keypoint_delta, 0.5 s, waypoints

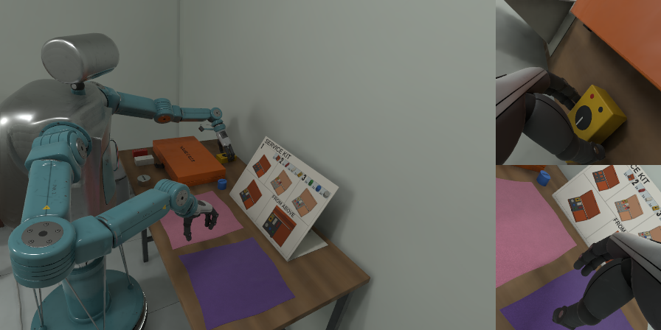R -78 613 696, 3 100 3, 63 -4 77, 63, tips 15 8 124, 21 85 125, 4 85 125. L -34 703 1398, 18 98 13, -57 0 82, 66, tips 15 -6 124, 21 -86 125, 4 -87 125. Base. Camera 730, 6 47 88, 99 -12 0

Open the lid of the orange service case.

R465511582548510558536467546t500501500i500498500m500499500 L500500500508500489492500512t500493500i500504500m500509500 B500500500
